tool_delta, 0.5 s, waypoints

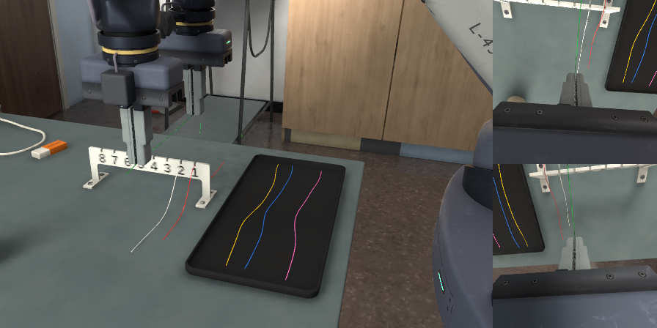R -77 254 746, 1 100 0, -96 1 28, 2. L -130 254 559, 1 100 0, 96 -1 -28, 2. Base. Camera 1215, 1 43 90, 100 -2 0

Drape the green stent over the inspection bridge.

R500507498499500500504 L500493498501500500504 B500500500
